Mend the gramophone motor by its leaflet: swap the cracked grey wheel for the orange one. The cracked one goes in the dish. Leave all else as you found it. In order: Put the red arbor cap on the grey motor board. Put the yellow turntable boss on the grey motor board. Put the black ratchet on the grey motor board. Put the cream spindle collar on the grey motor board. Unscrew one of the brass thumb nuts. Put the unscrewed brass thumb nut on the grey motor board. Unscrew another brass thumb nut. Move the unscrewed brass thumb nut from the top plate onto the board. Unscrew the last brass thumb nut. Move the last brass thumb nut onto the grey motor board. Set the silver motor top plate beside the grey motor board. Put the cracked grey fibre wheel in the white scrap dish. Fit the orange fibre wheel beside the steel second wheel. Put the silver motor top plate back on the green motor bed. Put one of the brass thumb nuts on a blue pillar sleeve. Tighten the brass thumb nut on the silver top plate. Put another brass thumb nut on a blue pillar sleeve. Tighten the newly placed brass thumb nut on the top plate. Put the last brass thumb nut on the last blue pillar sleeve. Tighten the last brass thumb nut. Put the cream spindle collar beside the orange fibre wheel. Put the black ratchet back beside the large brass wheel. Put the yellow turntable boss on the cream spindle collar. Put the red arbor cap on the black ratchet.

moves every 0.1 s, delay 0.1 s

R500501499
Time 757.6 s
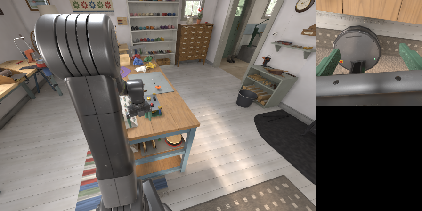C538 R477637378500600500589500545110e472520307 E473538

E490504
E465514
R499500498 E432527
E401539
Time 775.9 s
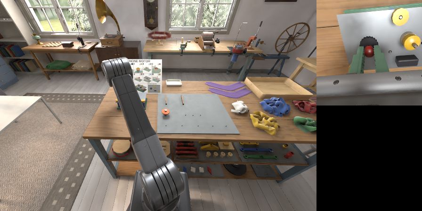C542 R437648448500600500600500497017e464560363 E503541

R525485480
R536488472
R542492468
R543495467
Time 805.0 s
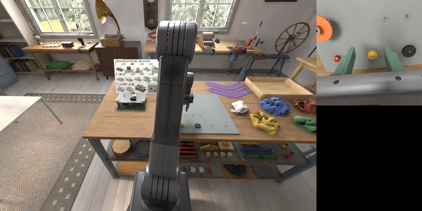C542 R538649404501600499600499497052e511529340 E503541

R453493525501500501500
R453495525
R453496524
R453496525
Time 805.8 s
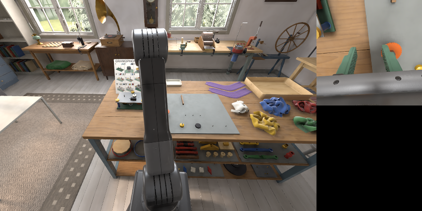C542 R497645427500600500600500497046e493536350 E503541

R453499525
R453499525
R454499525
R454499524
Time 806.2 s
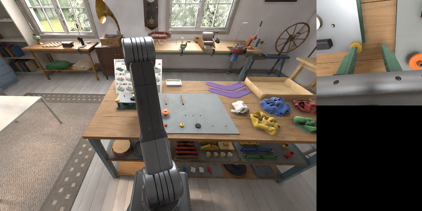C542 R477645438500600500600500497046e483544357 E503541

R456499523
R460499521
R470500516
R481500510
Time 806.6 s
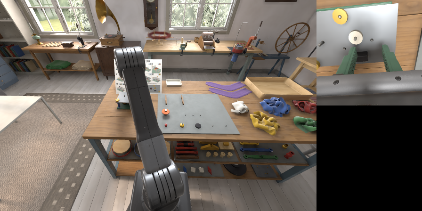C542 R459645447500600500600500497046e475553363 E503541

R492499504
hold
hold
hold
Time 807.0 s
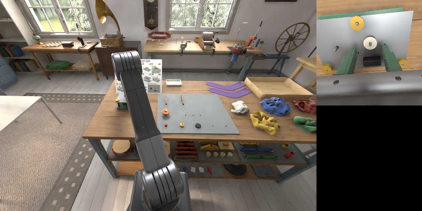C542 R456645449500600500600500497046e473555364 E503541

hold
hold
R502499499
R503499499
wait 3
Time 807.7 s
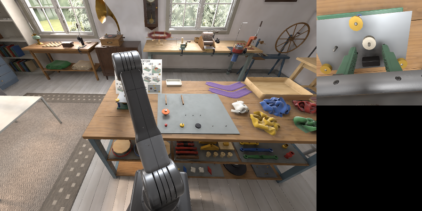C542 R456645449500600500600500497046e474555364 E503541

R501504499
R501510499
R501518499
R500521499
R500518499
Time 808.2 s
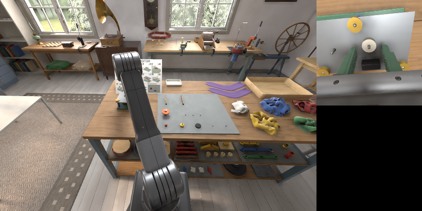C542 R456651450500600500600500497046e473557366 E503541

R501512499
hold
R501501499
hold
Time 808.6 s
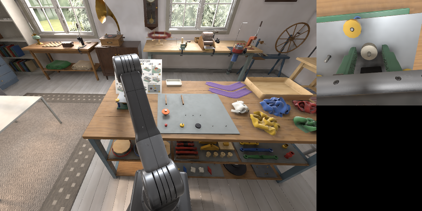C542 R456656449500600500600500497046e473559366 E503541

R501499499500500500460
R501499499500500500460
R501499499500500500460
hold
R501499499500500500470
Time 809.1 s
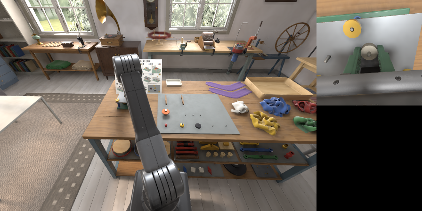C542 R456656449500600500600500497029e473559366 E503541

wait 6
R500492499
R501484499
R502477499
R505476497
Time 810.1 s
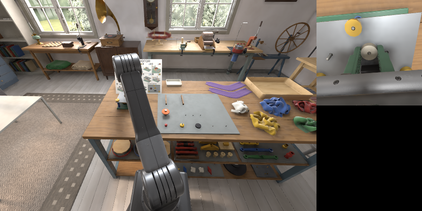C542 R456652449500600500600500497029e473557365 E503541

R520478491
R536483483
R547488479
R550492476
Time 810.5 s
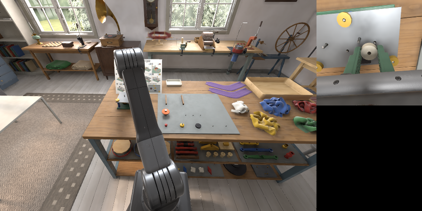C542 R466644445500600500600500497029e481547359 E503541

R552495476
R552496476
R552496476
R552497475
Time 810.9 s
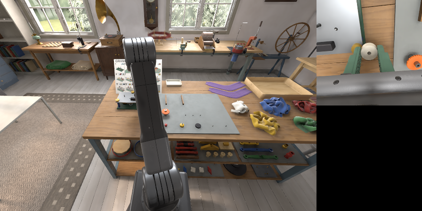C542 R488642435500600500600500497029e492538352 E503541

R552498476
R552499476
R552499476
R552499476
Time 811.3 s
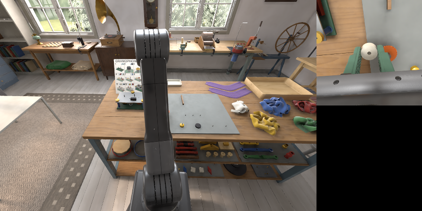C542 R510642425500600500600500497029e502533346 E503541

R552499476
R552499476
R551499476
R551499475
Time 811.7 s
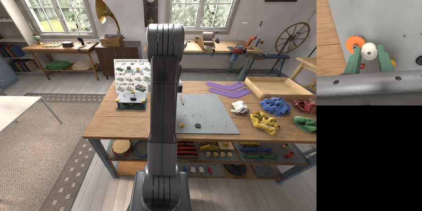C542 R532641415500600500600500497029e511530342 E503541

R551500475
R552500476
R551501476
R551502476
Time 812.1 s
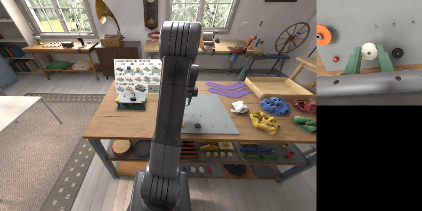C542 R554642405500600500600500497029e521529338 E503541

R551504476
R551506476
R550508476
R549511477
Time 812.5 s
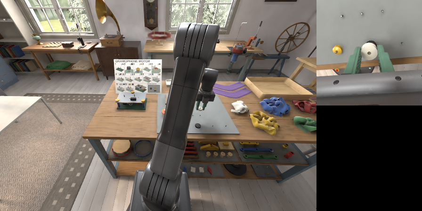C542 R576644395499600500600501497029e532530337 E503541

R545517479
R539521481
R525521487
R511517494
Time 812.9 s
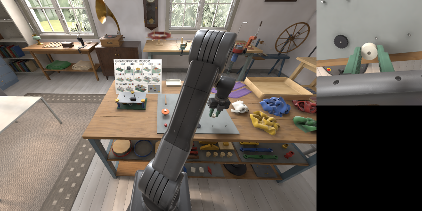C542 R595652386499600500600501497029e542535339 E503541

R502509498
hold
hold
hold
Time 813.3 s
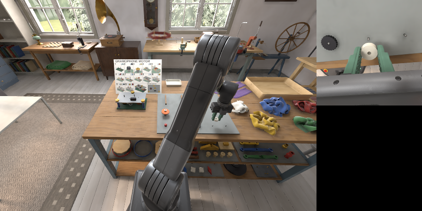C542 R596656386500600500600500497029e543536340 E503541

hold
hold
R497499500
hold
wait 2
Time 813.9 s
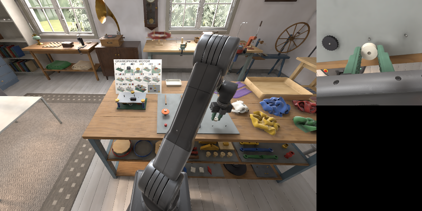C542 R596656386500600500600500497029e543536340 E503541

R499504499
R499511499
R499520498
R499526498
R499524499
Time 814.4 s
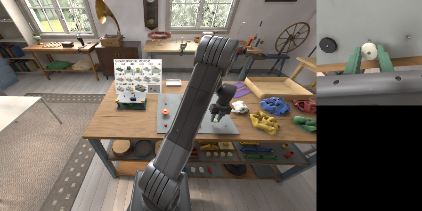C542 R596662386500600500600500497029e546540343 E503541

R499517500
R498510499
R499507499
R499507499
